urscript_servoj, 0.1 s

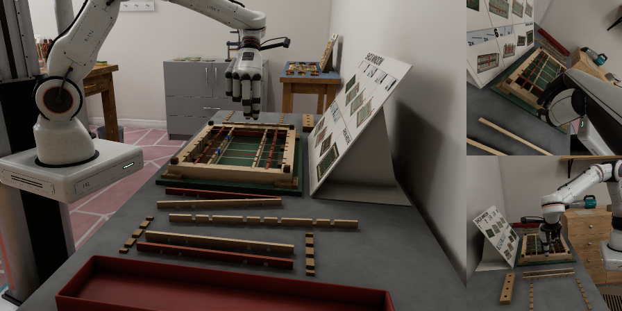R joints -52 27 84 -69 114 93, 489 342 66, 1 -3 -100, 29 -96 3, 8, tips 21 52 177, 33 81 178, 9 81 178, -14 57 93, -30 55 85. Torso joints 380. Camera 929 -645 314, -43 84 -34, 89 46 0
servoj([-0.9088, 0.4785, 1.4583, -1.1967, 1.9899, 1.6186])
rq_move(240)
set_thumb([0.021, 0.052, 0.177])
set_index([0.033, 0.081, 0.178])
set_middle([0.009, 0.081, 0.178])
set_ring([-0.014, 0.057, 0.093])
set_little([-0.030, 0.055, 0.085])
set_torso([0.380])

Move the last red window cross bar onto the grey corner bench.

servoj([-0.8472, 0.4219, 1.5532, -1.1958, 1.9217, 1.6223])
rq_move(241)
set_little([-0.030, 0.056, 0.085])
